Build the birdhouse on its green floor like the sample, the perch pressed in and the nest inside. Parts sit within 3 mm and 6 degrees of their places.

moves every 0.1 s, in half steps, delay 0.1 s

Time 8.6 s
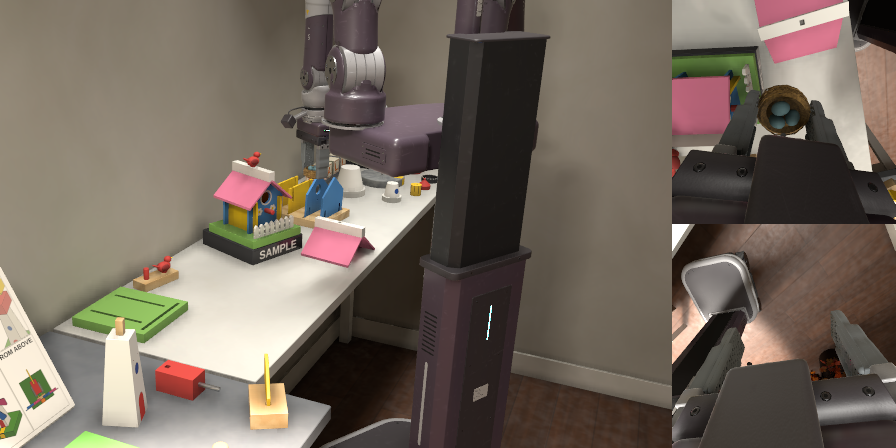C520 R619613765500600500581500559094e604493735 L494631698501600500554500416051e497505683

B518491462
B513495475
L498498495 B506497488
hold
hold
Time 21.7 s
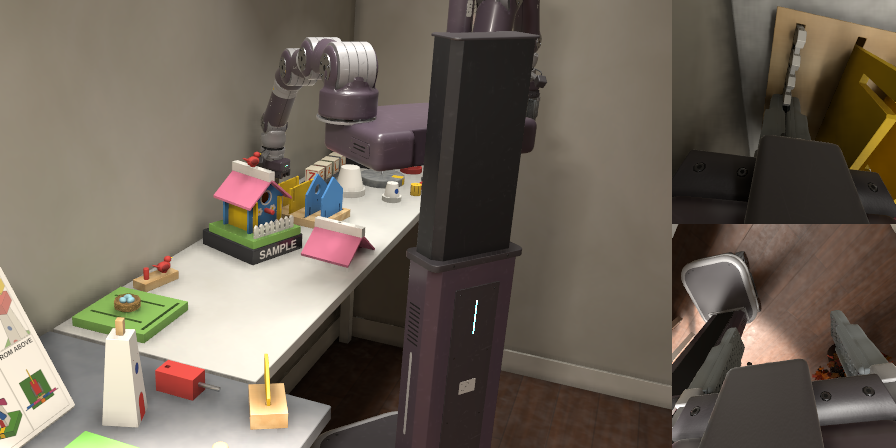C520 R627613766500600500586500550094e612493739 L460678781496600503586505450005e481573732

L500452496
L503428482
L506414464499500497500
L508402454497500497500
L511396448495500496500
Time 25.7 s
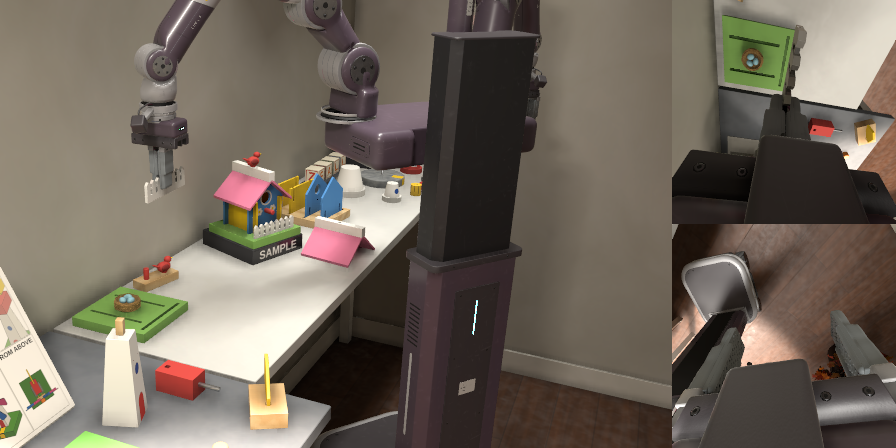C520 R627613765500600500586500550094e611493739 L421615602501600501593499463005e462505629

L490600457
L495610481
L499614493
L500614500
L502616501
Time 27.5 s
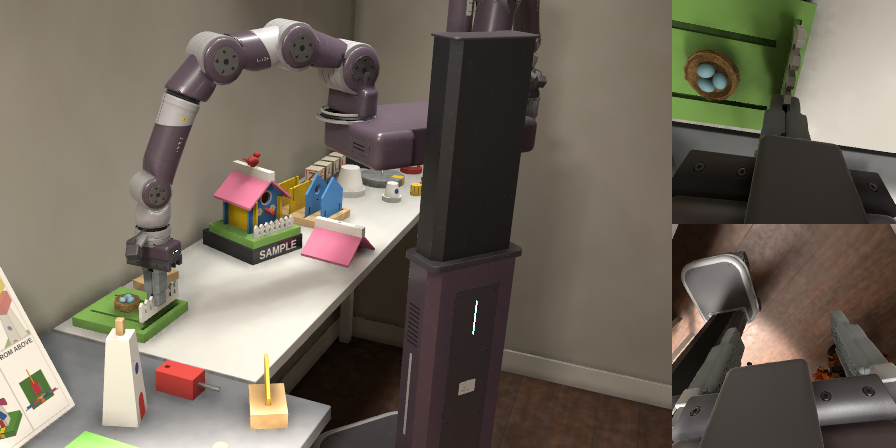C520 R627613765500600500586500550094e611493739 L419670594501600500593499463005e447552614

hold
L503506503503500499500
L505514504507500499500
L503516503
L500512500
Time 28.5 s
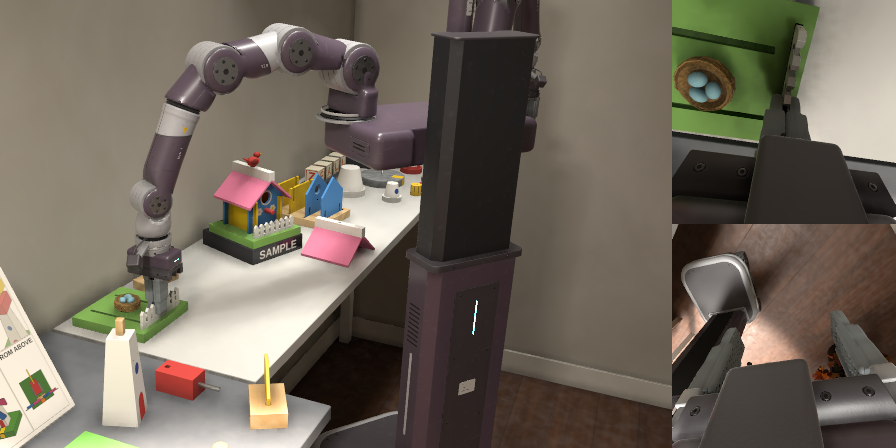C520 R627613765500600500586500550094e611493739 L419675594501600502593500463005e446557613

L502504501
L502502501
hold
hold
L502500501500498500521
hold
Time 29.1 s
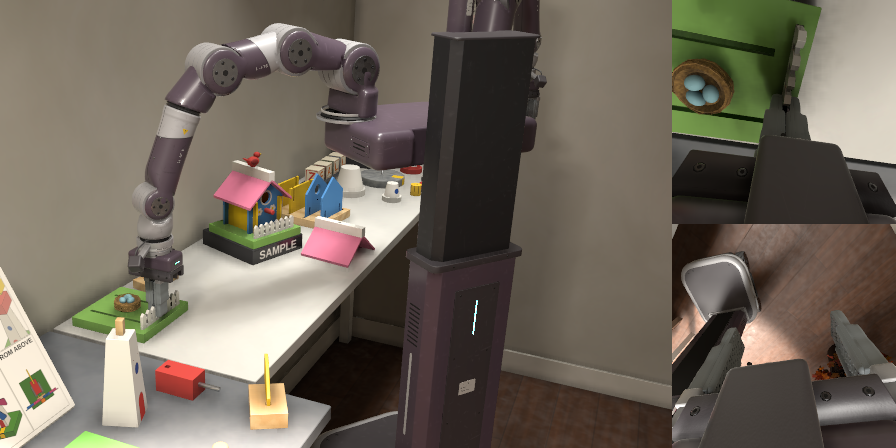C520 R627613765500600500586500550094e611493739 L419676594500600500593500463005e446557614

hold
hold
hold
L499498502
L499484502
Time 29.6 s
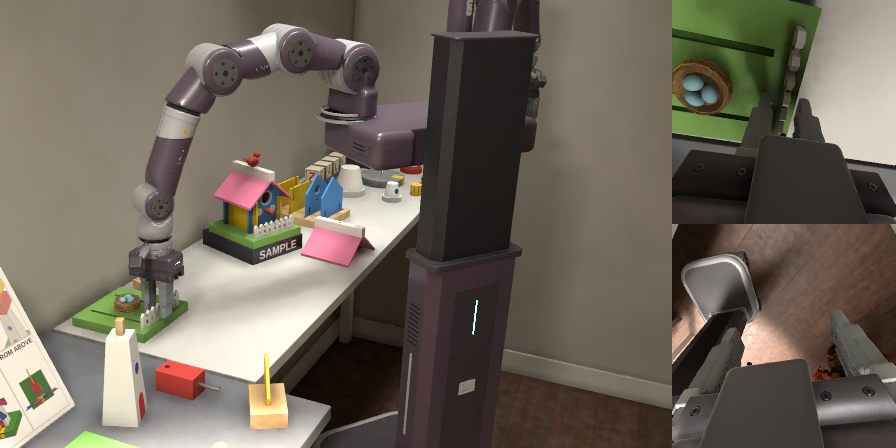C520 R627613765500600500586500550094e611493739 L420676594500600500593500463026e446557613

L500460500
L511438515500502500500
L526426543
L540430571
L550442588501502498500
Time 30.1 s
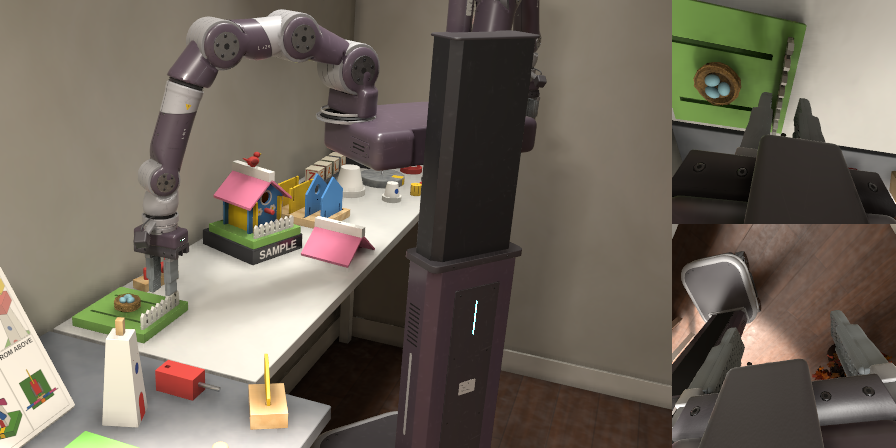C520 R627613765500600501586500550094e611493739 L423664600500600500593500463026e447545616

L556452595
L559458598501504498500
L558460600
L558460600
L558460600501502498500
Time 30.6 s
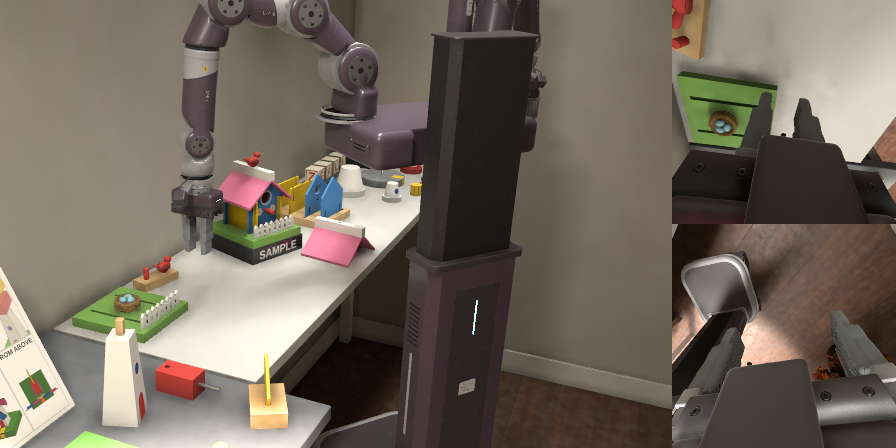C520 R627613765500600500586500550094e611493739 L437652624500600500592500461026e448528628

L559460598501504498500
L559460598
L558460595501502498500
L557460597500502500500
L557460597502504501500
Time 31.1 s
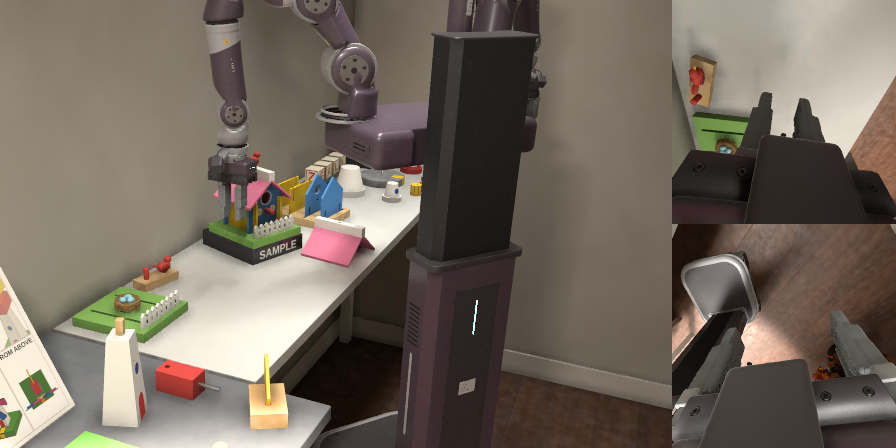C520 R627613765500600500586500550094e611493739 L450643647500600499591499459026e452516647

Re498500499 L557462597503504499500e525464597
L552462599e543462600
Re499502502 L547462601503502499500e564462598
L542460604503504499500
L535458603
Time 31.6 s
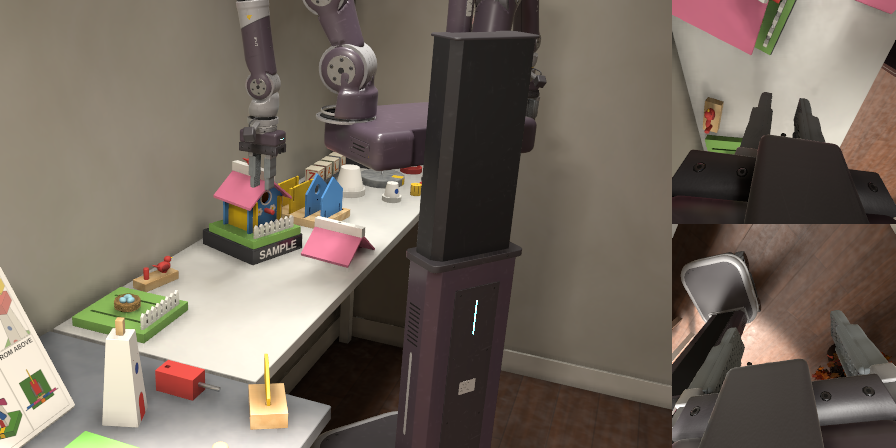C520 R627613765500600500586500550094e611493739 L465632675500600499590500457026e463506673

L528460605501502498500e579466561
Re499500502 L519462605502502501500e576474540
L517464606502504501500
L518462613
L517462615501504498500
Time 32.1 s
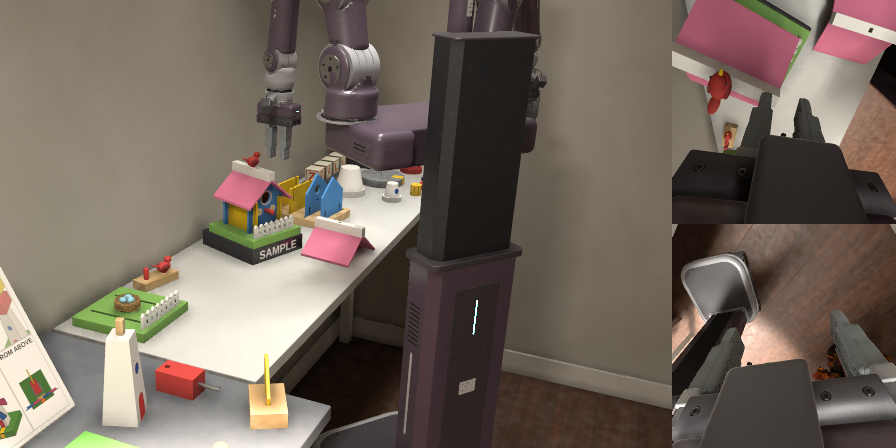C520 R627613765500600500586500550094e611493739 L471623700499600499589500455026e482497688

L517460615
L518460613
L518460613503502497500
L516460613503504497500
L516460613503504499500
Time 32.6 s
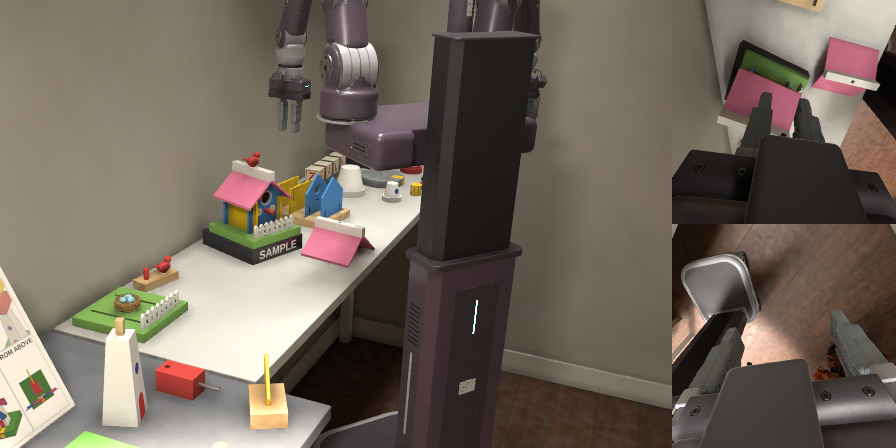C520 R627613766500600500586500550094e611493739 L476612732500600499588500453026e491496697

L516460613
L516468613503502499500
L517480615503504499500
L515514601
L511558578
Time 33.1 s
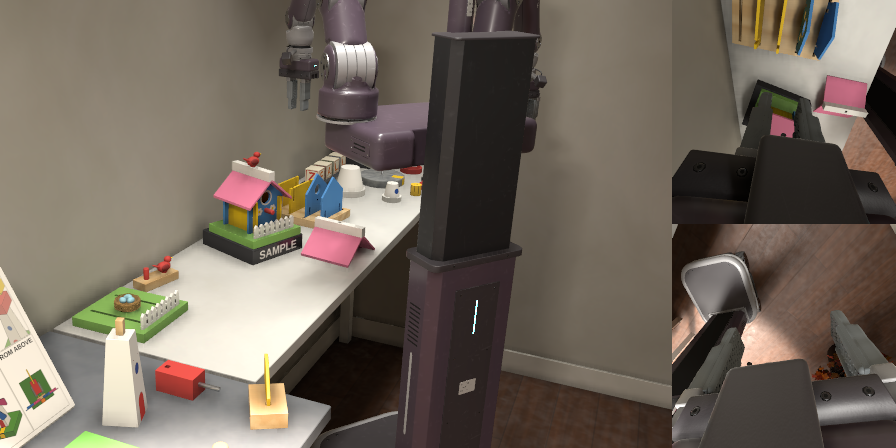C520 R627613766500600500586500550094e611493739 L480604758500600499587500450026e495501708

L507594546
L502612520
L500618504
L500618500
L499618497
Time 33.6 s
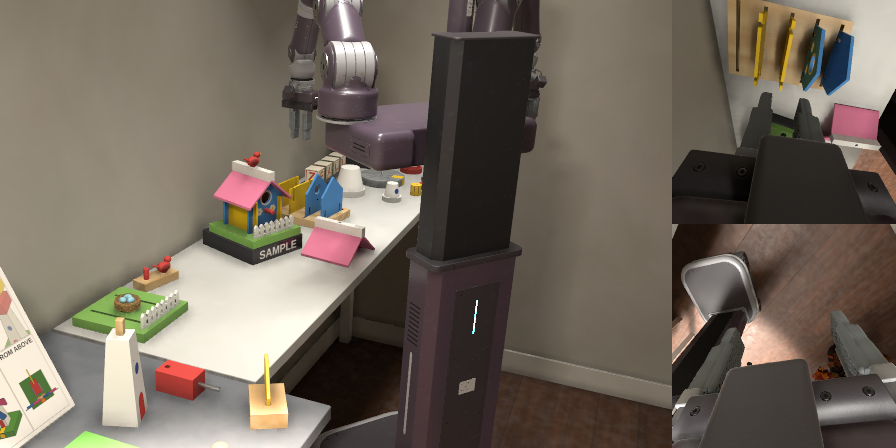C520 R627613766500600500586500550094e611493739 L481627770500600499587499450026e493519723

L499618497
L499604497
L501580498
L501550498
hold
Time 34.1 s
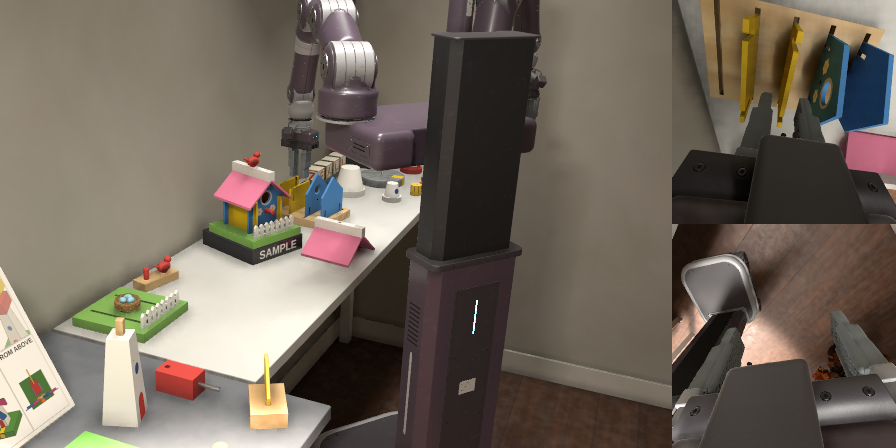C520 R627613766500600500586500550094e611493739 L481656769501600499587499450026e491539731

L499504497
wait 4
L499498497
hold
L497498497
hold
L499498497
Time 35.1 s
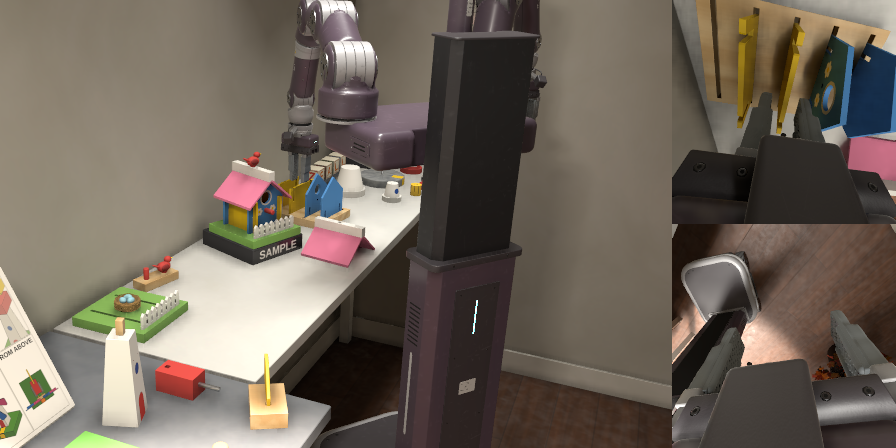C520 R627613766500600500586500550094e611493739 L481657769500600500587500450026e491542732

L501502498
L503518497500502500500
L503534497
L502542496
L501538498
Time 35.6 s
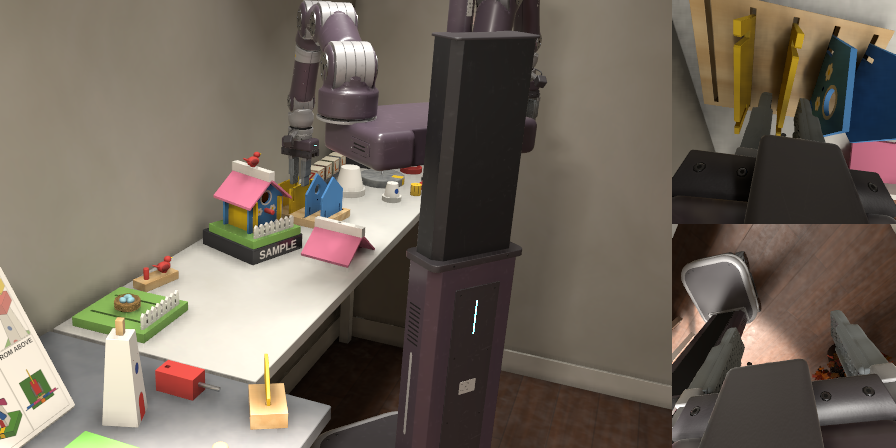C520 R627613766500600500586500550094e611493739 L482661769500600500586500449026e491545733

L501524498
hold
hold
L499498497500500500474
L499498497
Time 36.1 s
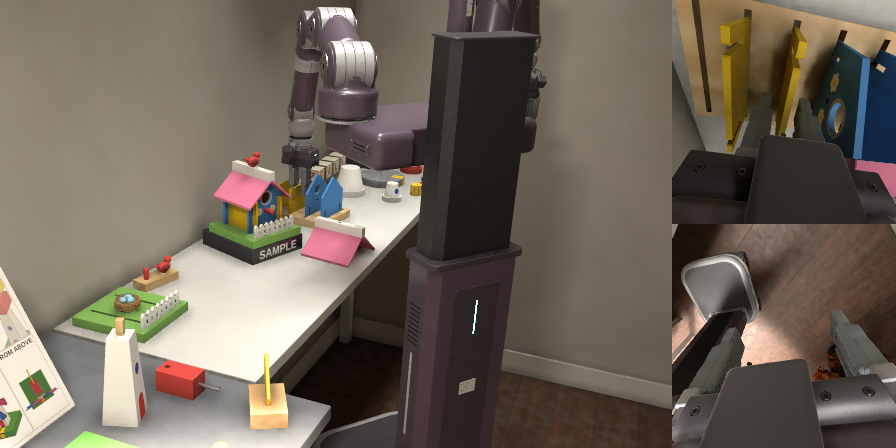C520 R627613766500600500586500550094e611493739 L482667769500600500586500449026e491550733

hold
hold
hold
hold
L499478497
L499452497
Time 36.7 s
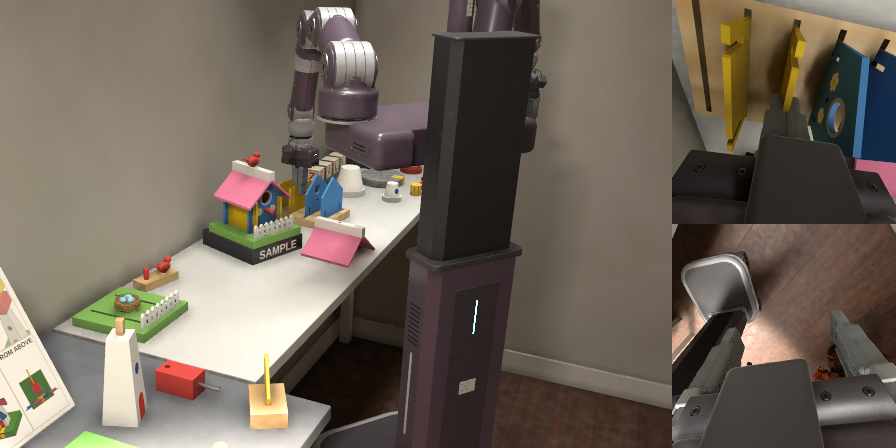C520 R627613766500600500586500550094e611493739 L482666769500600500586500449005e491550733

L499422497
L499404497
L501390498
L501384498
L499380497
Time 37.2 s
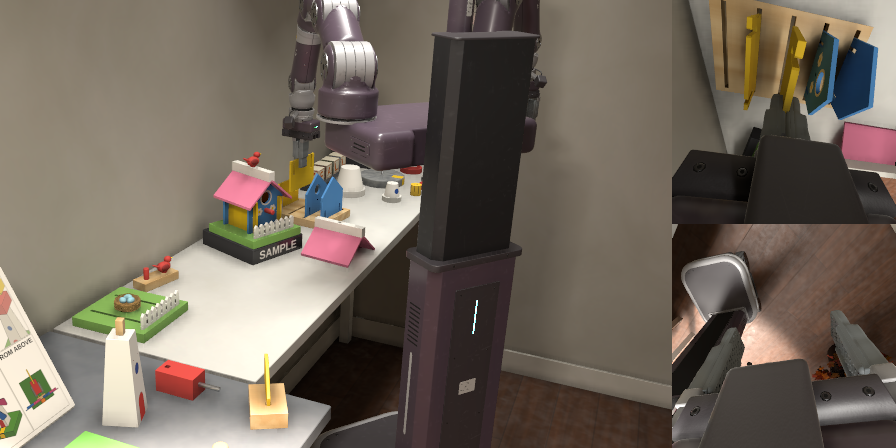C520 R627613766500600500586500550094e611493739 L482647769500600500586500449005e492533729

L499380497
L499380493
L496382488500498500500
L485392468498492499500
L475406446498484499500
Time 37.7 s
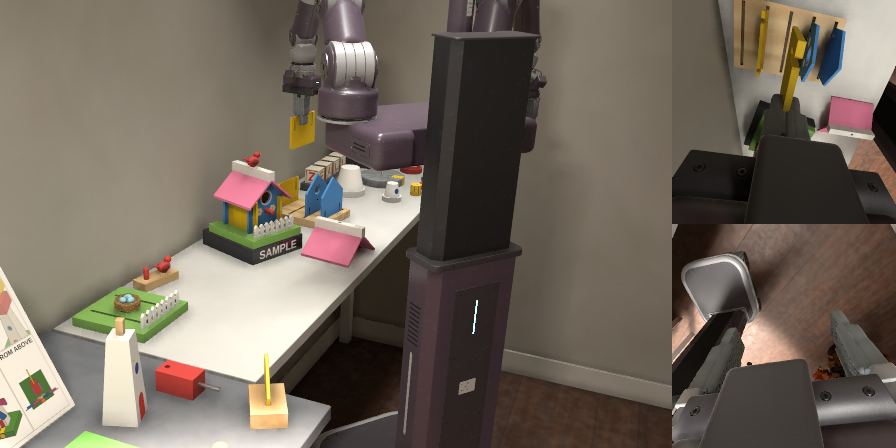C520 R627613766500600500586500550094e611493739 L481614768500600501587501450005e494512718

L464434420498478499500
L454462401498472499500
L450482391498470499500
L451494389498470499500
L451498389498470499500
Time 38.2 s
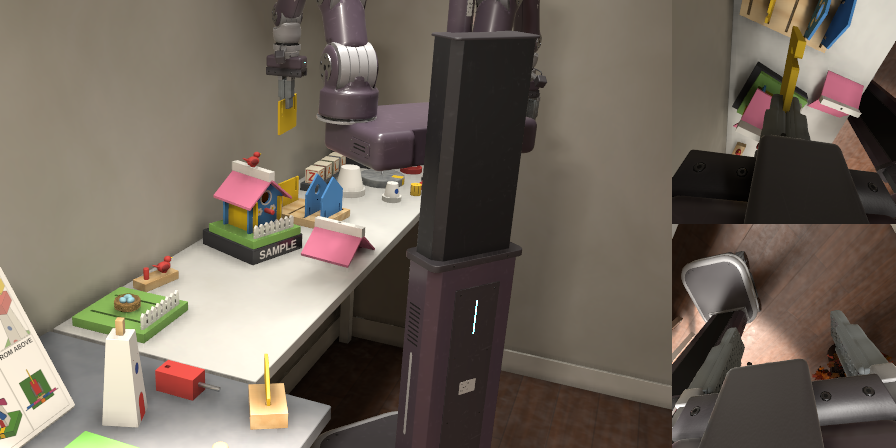C520 R627613766500600500586500550094e611493739 L471602746501600501595500470005e492497701

L451498389497470501500
L449498388499470502500
L449500388499468502500
Re498500499 L448498390497468501500e481482451
L450498391497470501500
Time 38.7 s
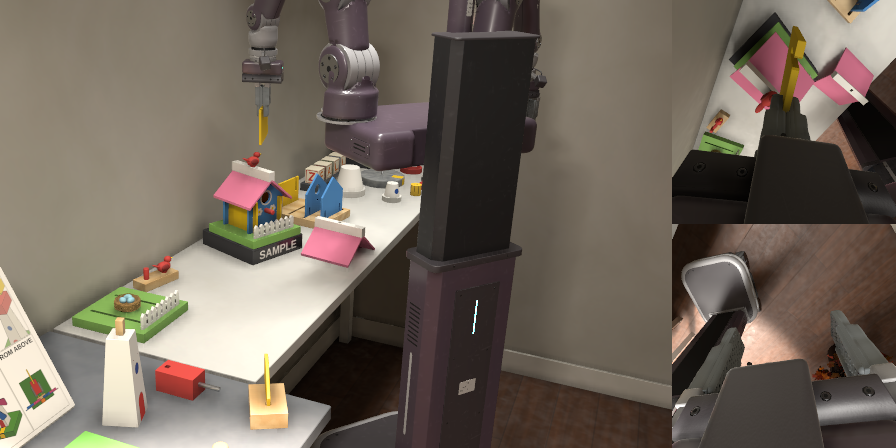C520 R627613766500600500586500550094e611493739 L458602718501600501600499497005e488491685

L450500391497470501500
L451500389497470501500
L450498391497468501500
L450498391497468501500
L450500391497470501500
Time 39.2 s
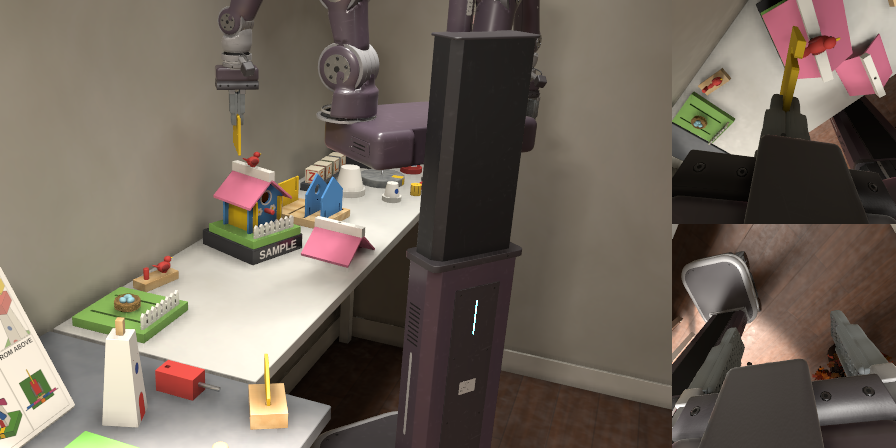C520 R627613765500600500586500550094e611493739 L445601690500600501597499524005e484489673

L448500390498470499500
L448500390498468499500
L448498390497468501500
L450498391497470501500
L450498391497470501500
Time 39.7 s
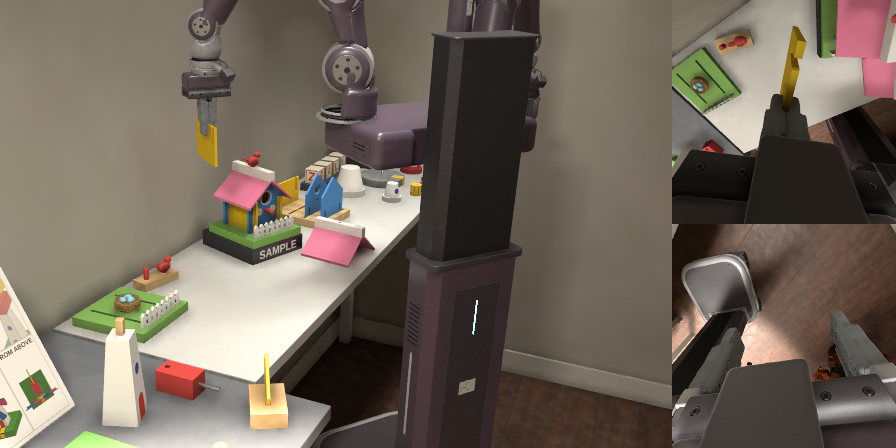C520 R627613765500600500586500550094e611493739 L432601663501600502587499549005e477490661

L450500391497470501500
L448500390497468501500
L450500391497468501500
L450500391497470501500
L450498391497470501500
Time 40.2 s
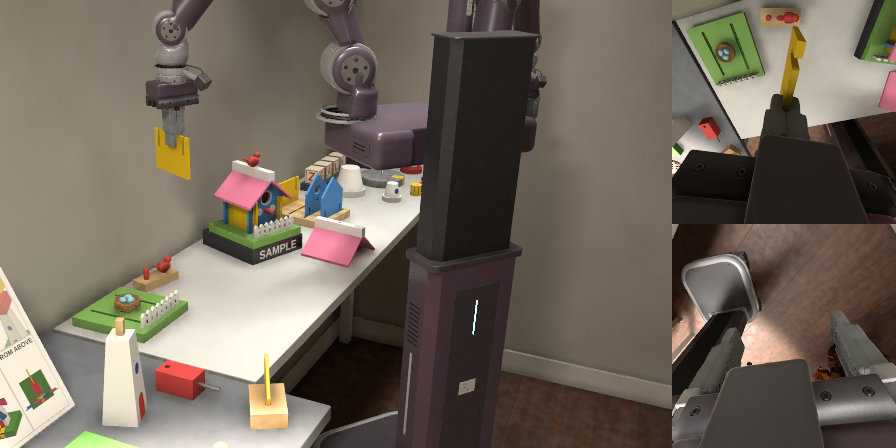C520 R627613765500600500586500550094e611493739 L420601635500600501571499571005e469495649

L450498391497470501500
L451500389497470501500
L450504391497470501500
L450520395499470502500
L455542404499472502500
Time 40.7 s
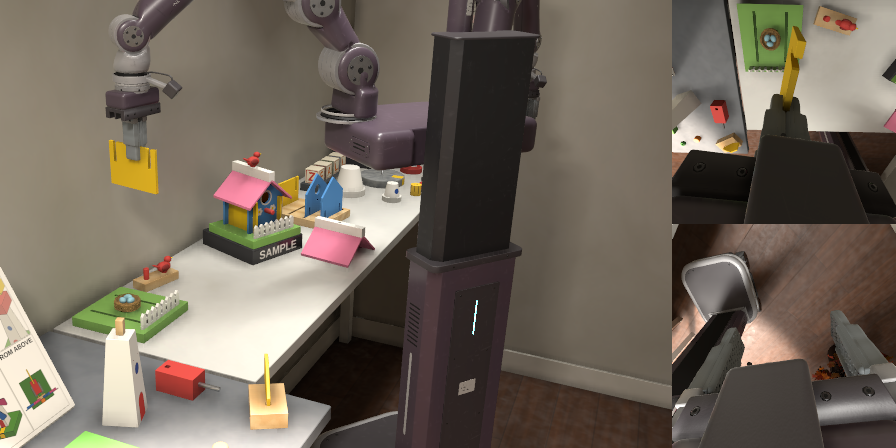C520 R627613765500600500586500550094e611493739 L407602607500600501550499587005e459505635

L468572426497480501500
L479596452497486501500
L490612477
L497616492
L500618500
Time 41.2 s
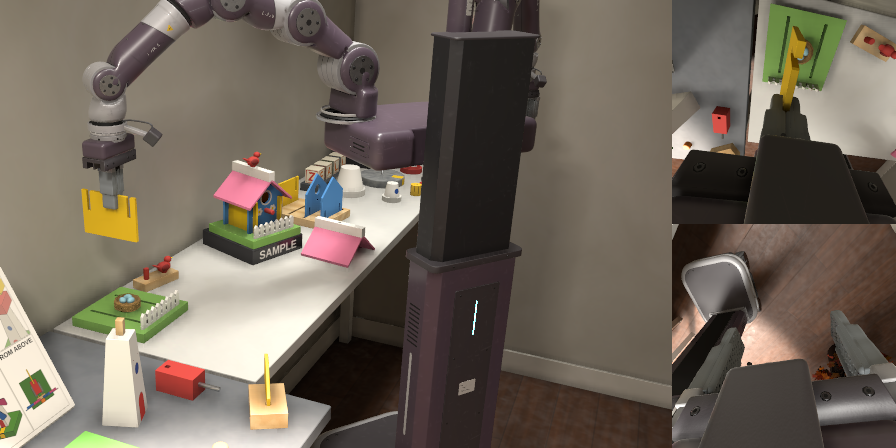C520 R627613765500600500586500550094e611493739 L401624593501600501537499593005e450524623

L502618501
L502618501
L502612501497500501500
L502592501
L501566503
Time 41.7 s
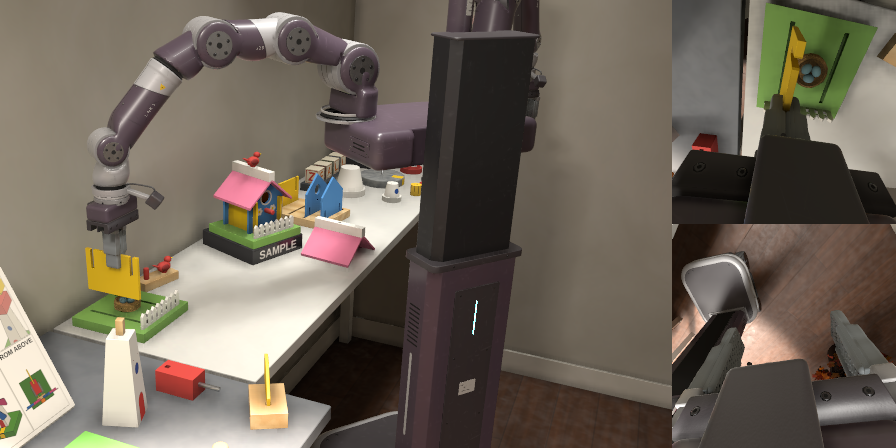C520 R627613765500600500586500550094e611493739 L401653593501600500537499593005e444546619

L501534503
hold
L502498501
hold
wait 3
L503498503
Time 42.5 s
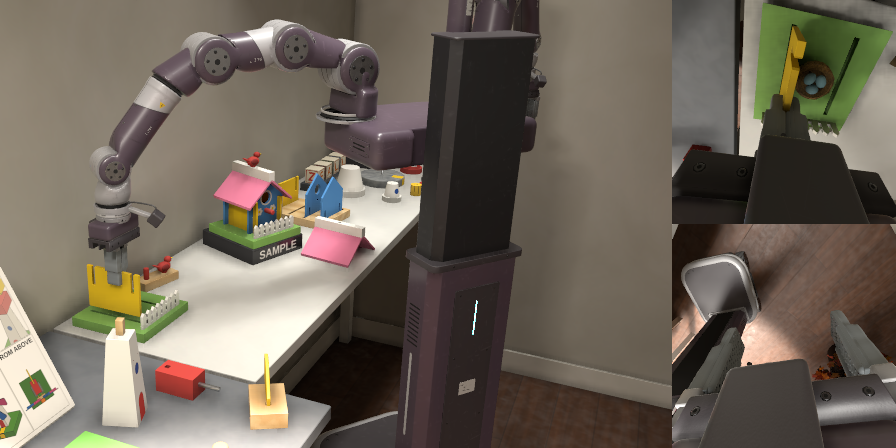C520 R627613765500600500586500550094e611493739 L401660593500600500537500593005e443553619

hold
hold
hold
L501504498502500505500
L502512496503500508500
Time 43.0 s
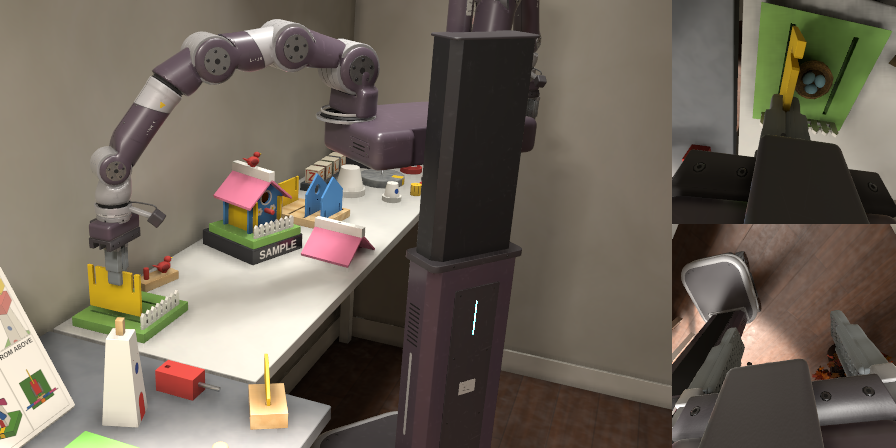C520 R627613765500600500586500550094e611493739 L401660594500600500538500593005e443553619

L503514497
L503510499
L504508500
L504506500498500499500
L500506500497500497500
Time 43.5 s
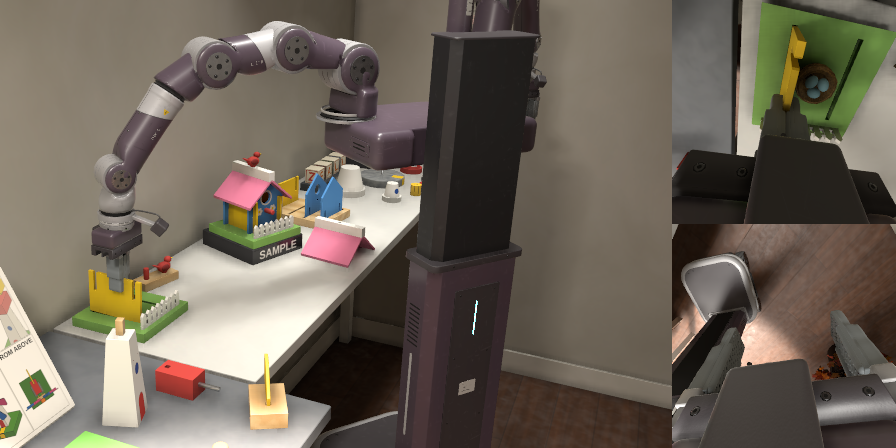C520 R627613765500600500586500550094e611493739 L401663593497600501537500593005e443555618

L497506501496500494500
L499508502498500495500
L499506502
hold
hold
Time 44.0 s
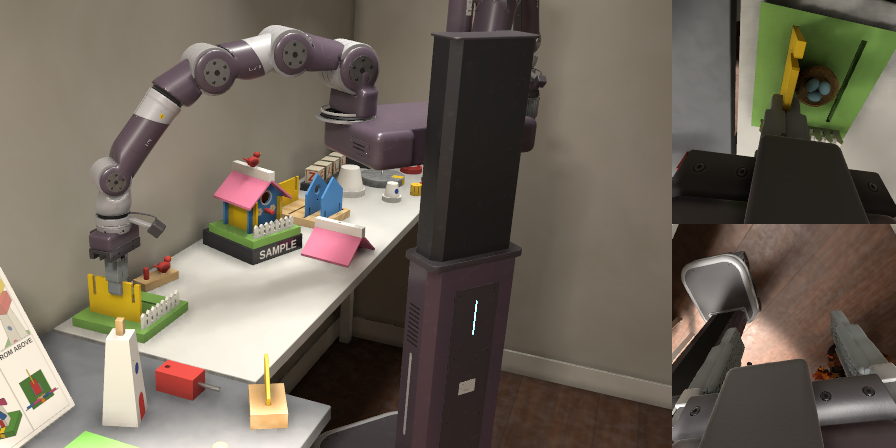C520 R627613765500600500586500550094e611493739 L401665593500600500537500593005e443558618

hold
L500502500500500500521
hold
hold
hold
L502492501
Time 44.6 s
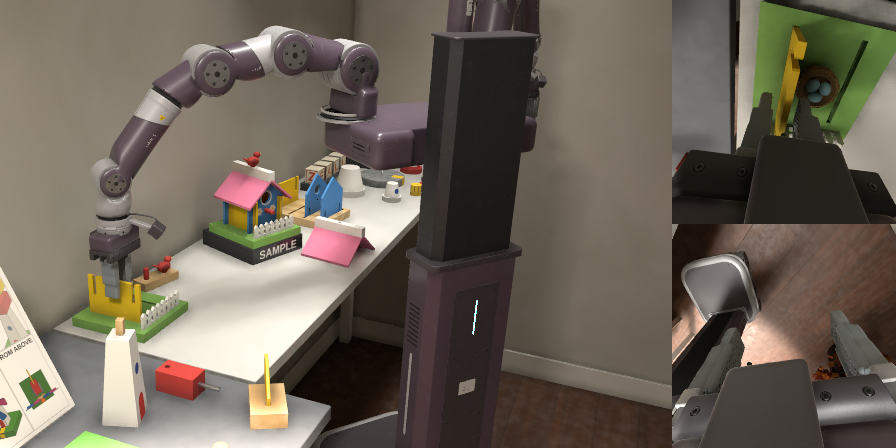C520 R627613765500600500586500550094e611493739 L401665593500600500537500593026e443559618

L501472503
L502448505
L508422518502504501500
L516408535502510501500
L526414563500516500500
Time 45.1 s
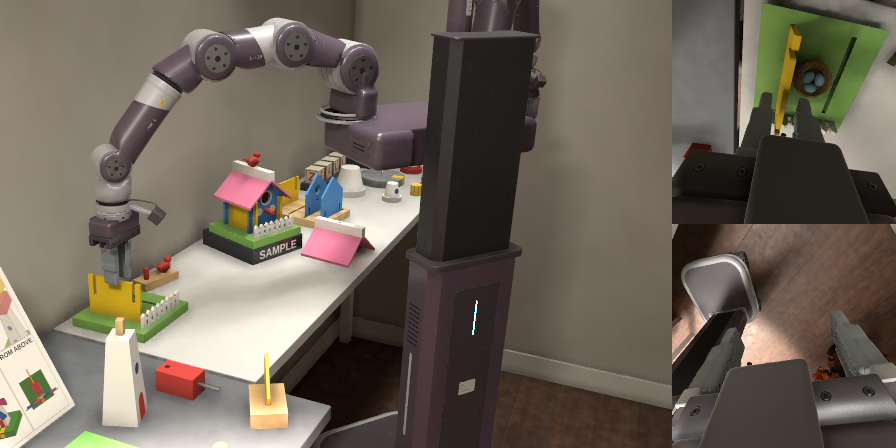C520 R627613765500600500586500550094e611493739 L401656594500600500538500593026e443549619

L536434586501522498500
L541452601501528498500
L543464606501530498500
L545470607501528498500
L545472607501528498500
